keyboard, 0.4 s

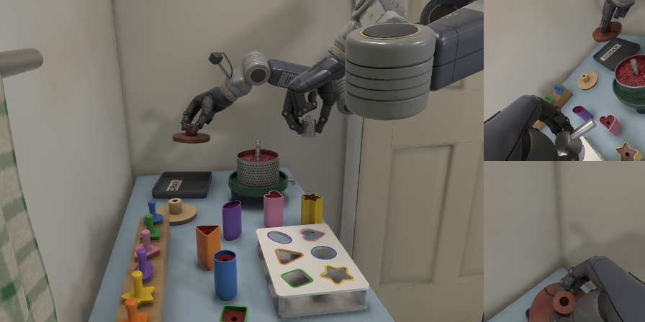R -145 263 1054, -48 79 -38, -61 1 80, 24, tips 16 25 124, 23 62 125, 6 66 126, -10 42 56, -22 42 51. L 126 193 770, 0 100 0, 99 0 -13, 21, tips 15 -26 124, 24 -62 125, 6 -62 125, -10 -43 56, -22 -42 51. Base. Camera 444, -1 32 95, 100 2 0

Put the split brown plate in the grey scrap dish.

R> a31 f72 w13 e1 x15 L> x15
